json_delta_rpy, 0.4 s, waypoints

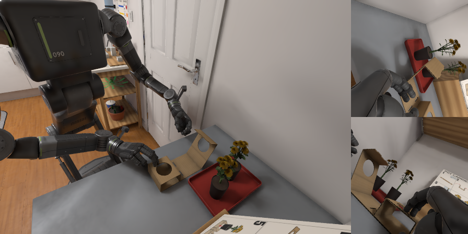R 461 39 818, 75 22 -62, 59 18 78, 36, tips 15 21 124, 24 72 125, 6 72 125, -10 41 66, -21 39 60. L 445 230 871, 46 -89 0, -76 -39 52, 18, tips 16 -33 122, 23 -66 124, 6 -66 124, -10 -41 65, -21 -40 59. Base. Camera 775 -229 1339, -51 64 -58, 75 66 6

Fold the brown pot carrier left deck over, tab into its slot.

{"right": {"position": {"x": -1.4, "y": -1.1, "z": -12.0}, "rotation": {"roll": -0.4, "pitch": 1.7, "yaw": 0.6}, "grip": 0.22, "thumb": {"thumb_x": 0.1, "thumb_y": 0.0, "thumb_z": 0.0}, "index": {"index_x": -0.2, "index_y": -1.1, "index_z": 0.7}, "middle": {"middle_x": -0.6, "middle_y": -18.8, "middle_z": -6.7}, "little": {"little_x": 0.1, "little_y": 0.2, "little_z": -0.6}}, "left": {"position": {"x": 32.2, "y": 36.1, "z": 8.0}, "rotation": {"roll": -8.7, "pitch": -14.5, "yaw": 17.0}, "grip": 0.35, "thumb": {"thumb_x": -0.7, "thumb_y": 10.5, "thumb_z": 2.3}, "index": {"index_x": 0.9, "index_y": -4.9, "index_z": 1.3}, "middle": {"middle_x": 0.0, "middle_y": -5.0, "middle_z": 1.0}, "ring": {"ring_x": 0.0, "ring_y": 0.0, "ring_z": 0.8}, "little": {"little_x": 0.0, "little_y": 0.2, "little_z": 0.8}}, "base": {"forward": 0.2, "left": -0.2, "turn_left": 0.0}}
